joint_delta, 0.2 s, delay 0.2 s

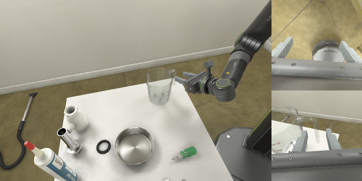R joints -23 14 109 -54 -106 103, 180 -511 112, -32 -88 -34, -93 35 -4, 42. L joints 44 8 53 10 -96 5, 641 234 108, 0 0 -100, 0 -100 0, 110. Torso joints 840. Camera 734 -317 640, -52 -45 -73, -57 81 -9

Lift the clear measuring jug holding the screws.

R487558463570519551500 L500500499500500500500
